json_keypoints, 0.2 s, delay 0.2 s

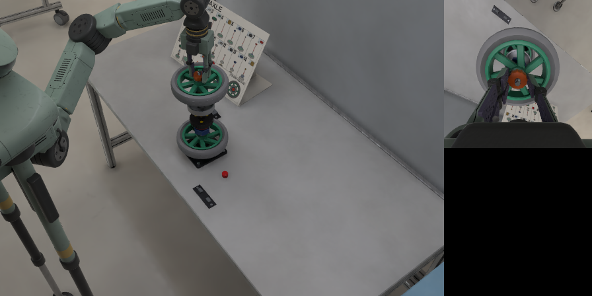R 687 -192 355, 0 0 -100, -27 96 0, 35. Base. Camera -209 -959 1334, 53 40 -75, 60 -80 0
{"arm": {"points": [687.6, -191.4, 475.2, 694.8, -218.1, 355.3, 680.1, -165.3, 355.2]}, "base": [0.0, 0.0, 0.000]}

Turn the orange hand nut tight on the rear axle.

{"arm": {"points": [687.7, -191.6, 475.3, 674.3, -211.7, 355.3, 700.6, -172.0, 355.2]}, "base": [0.0, -0.1, 0.000]}
